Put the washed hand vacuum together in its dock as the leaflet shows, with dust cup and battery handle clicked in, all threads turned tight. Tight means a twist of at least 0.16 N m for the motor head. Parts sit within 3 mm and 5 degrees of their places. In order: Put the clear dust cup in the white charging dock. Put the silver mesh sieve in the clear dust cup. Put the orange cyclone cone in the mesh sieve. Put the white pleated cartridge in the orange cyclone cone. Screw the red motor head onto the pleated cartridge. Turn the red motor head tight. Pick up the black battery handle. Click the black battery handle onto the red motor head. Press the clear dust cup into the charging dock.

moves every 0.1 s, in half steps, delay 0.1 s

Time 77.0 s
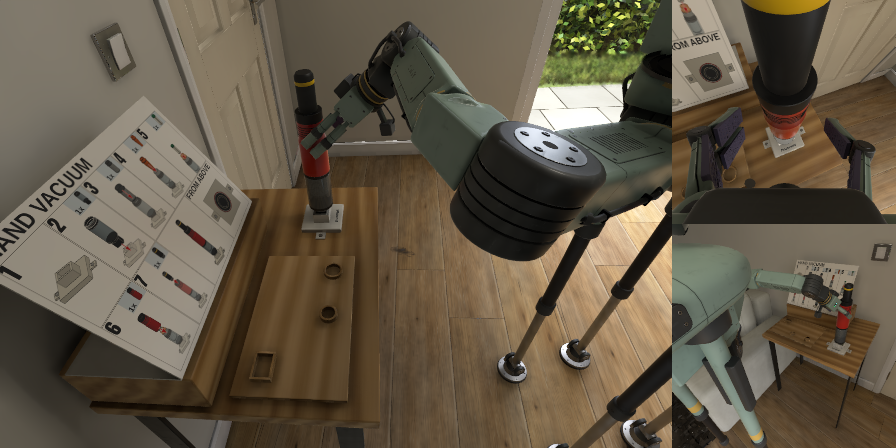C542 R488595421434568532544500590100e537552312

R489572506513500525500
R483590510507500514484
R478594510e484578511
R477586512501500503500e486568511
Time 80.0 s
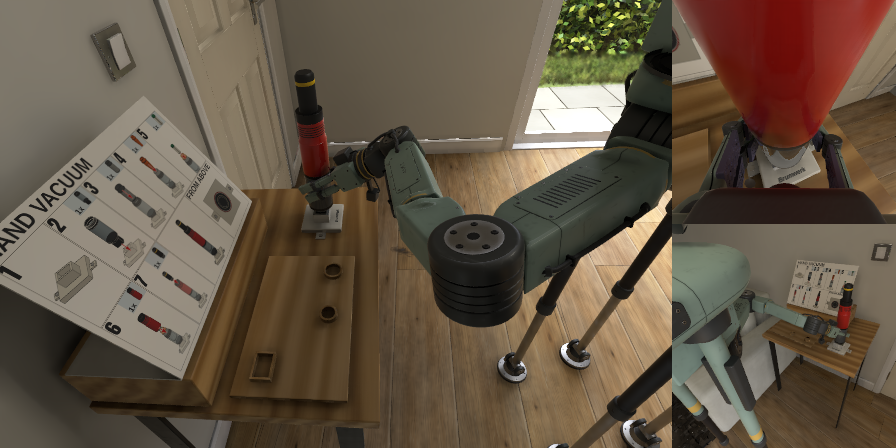C542 R480628425424554537544501590058e533580313

R498530499
R497534501
hold
hold
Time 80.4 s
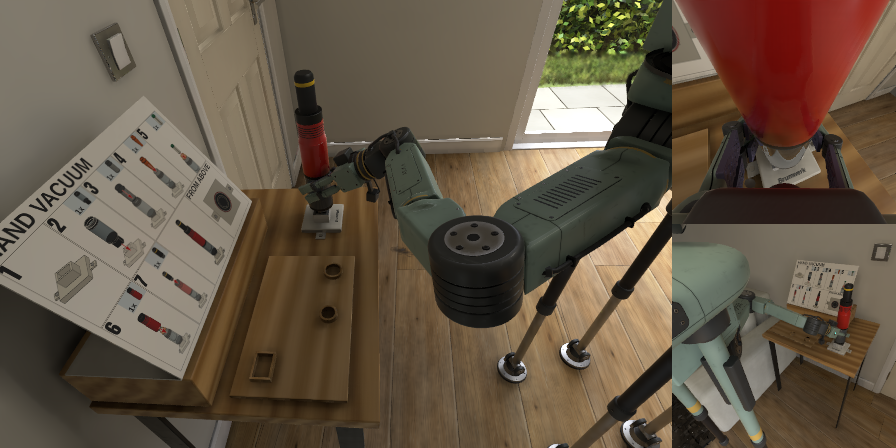C542 R479628425424554537544501590058e533580314

R498526499
R498520499
R498512499
R500504500
R500500500
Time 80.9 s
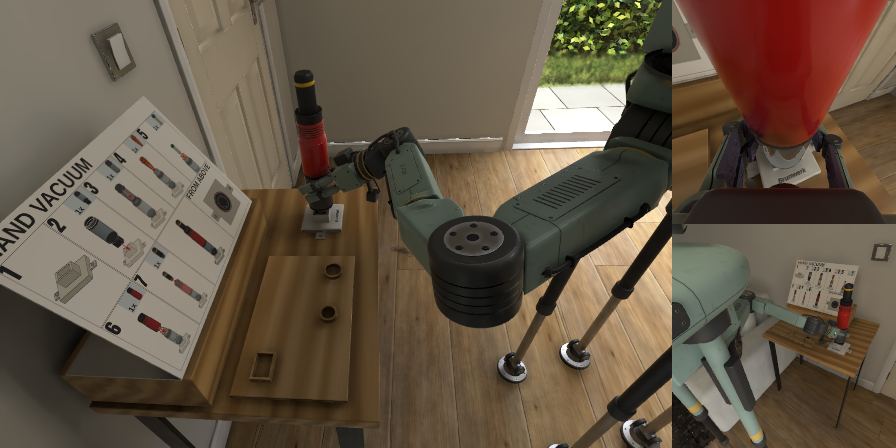C542 R479628425424554537544501590058e533580314

R500498500
R500496500
R500494500
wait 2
R500496500501502498512
R500500500501502498530
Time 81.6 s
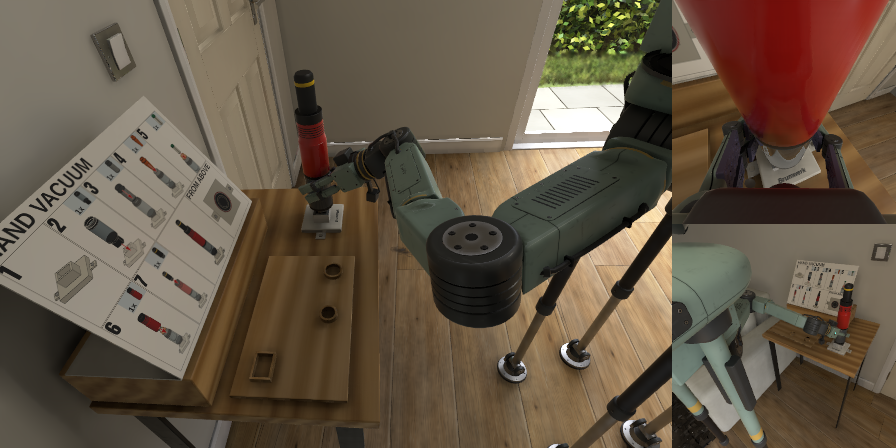C542 R479628425424554537544501590058e533580313

hold
hold
R500504500499500497500
hold
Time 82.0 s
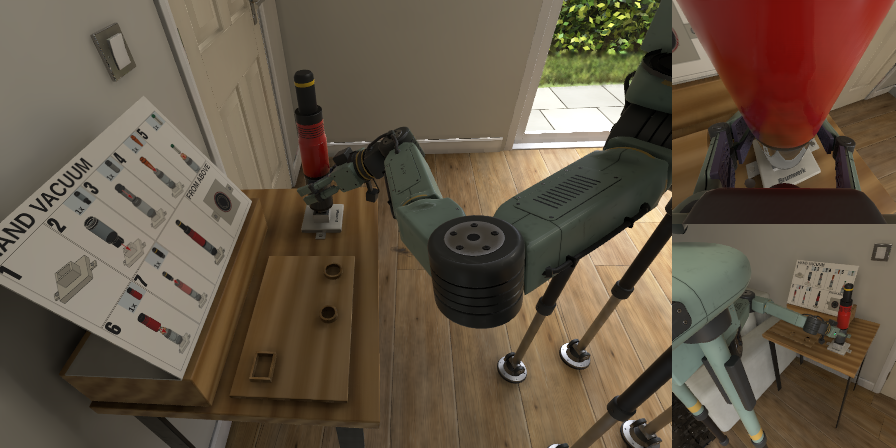C542 R479628425424554537544500590081e533580313

hold
R501500498500500500522
R509500495
R520498489
